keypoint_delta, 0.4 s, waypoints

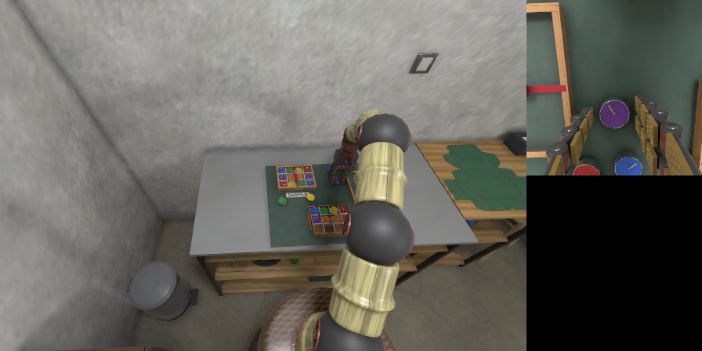R 359 903 718, -1 100 0, -100 -1 -5, 52. Base. Camera 943, 0 77 63, 100 0 0

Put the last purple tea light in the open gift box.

R500500499480500501520500503 B500500500
